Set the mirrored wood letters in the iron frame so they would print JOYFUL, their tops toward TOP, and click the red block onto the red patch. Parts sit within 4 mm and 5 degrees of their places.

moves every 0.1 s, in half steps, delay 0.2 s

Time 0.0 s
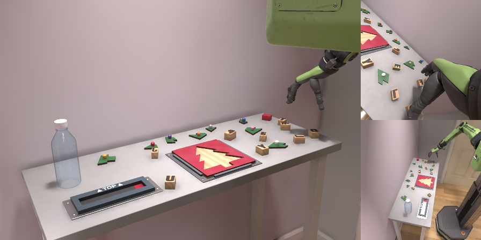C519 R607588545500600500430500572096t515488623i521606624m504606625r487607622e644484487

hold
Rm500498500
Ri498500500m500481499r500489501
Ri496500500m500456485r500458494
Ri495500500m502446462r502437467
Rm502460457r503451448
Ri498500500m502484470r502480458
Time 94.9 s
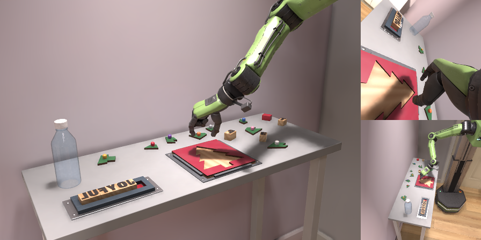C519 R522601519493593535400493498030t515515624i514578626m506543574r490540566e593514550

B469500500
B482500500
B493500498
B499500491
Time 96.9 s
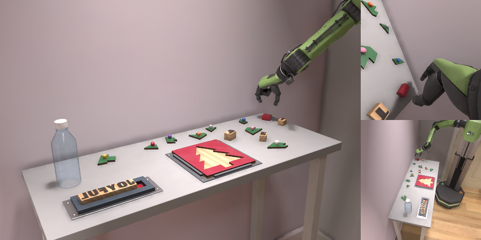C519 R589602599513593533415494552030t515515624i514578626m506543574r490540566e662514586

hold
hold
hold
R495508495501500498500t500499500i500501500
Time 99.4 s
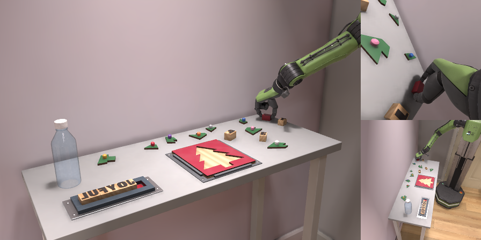C519 R587615595518594529415500553019t515523625i515570626m506543574r490540566e663532574

Rt500507498i501492498m500500498r500500498
Rt501512497i502488496m500500497r500500497
Ri502489497m500500497
R500494500t501513497i502488497m500500497r500500497
R500482500501498502500m500500497r500500497
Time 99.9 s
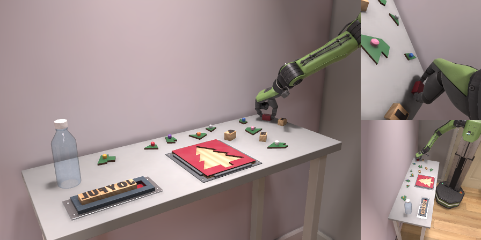C519 R587615596518594529415500553018t515523624i515568625m506543572r490540564e663532574

R498466499503498503500m500500497
R498450499505500503500t501512498i501488497m500500497r500501497
R493444504507508506500
R479448515508518510500m500500497r500501497
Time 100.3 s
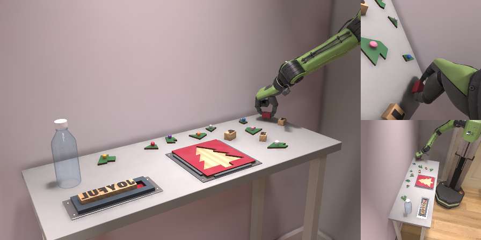C519 R587612596517594530415499552017t515524624i516568625m506543569r490540561e664529577

R464456526507534512500
R457462532504552516500m500500497r500501498
R459474531502568515500
R467486522497578512500
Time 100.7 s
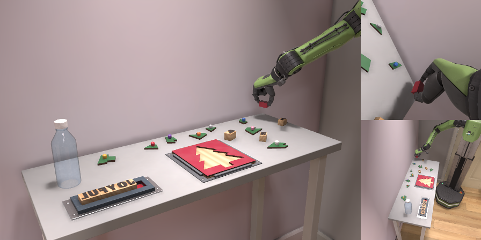C519 R583601599515593532423490563017t515523624i515568625m506543565r490542558e660525581

R482502506492580506500m500502499r500501499
R496516491489580501500
R506524477489576495500
R513526466488566489500
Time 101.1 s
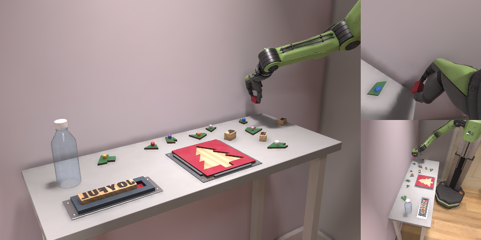C519 R576599603521595521467487593017t515523624i515568625m506544563r490543556e646536571

R513522466491548487500
R510514476493532488500
R507506487496518493500
R503502495
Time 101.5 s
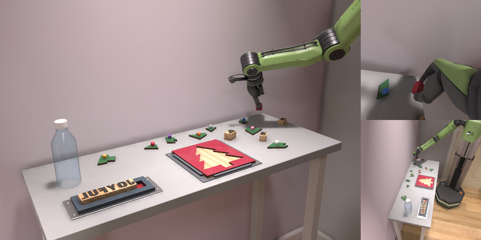C519 R578604595533594499516496599018t515523624i515568625m506545563r490543556e629542559

R502500499
hold
hold
hold
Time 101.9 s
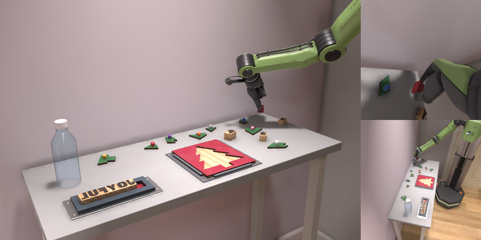C519 R579605594535593496521497598018t515523624i515568625m506545563r490543556e628542558

hold
B503500506
B510500516
B517500530
R493500496 B524501542
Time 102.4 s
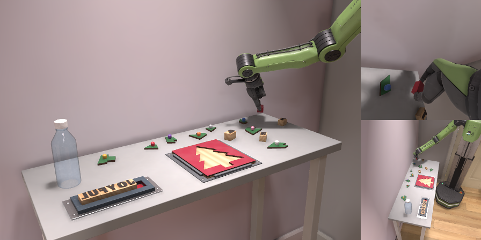C519 R577605593535594496520497598018t515523624i515568625m506545563r490543556e627542558

B529501553
R497500495 B535502561
B539502568
B543503574
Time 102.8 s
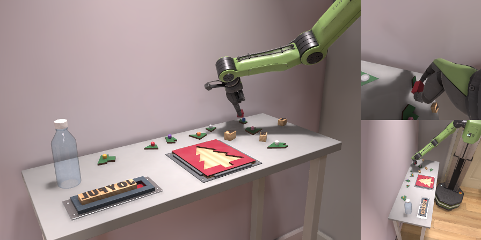C519 R552605576535593500507497600018t515524624i515568625m506545563r490543556e609542550

R499498498 B545503578
B546504581
B546504580
B545503577
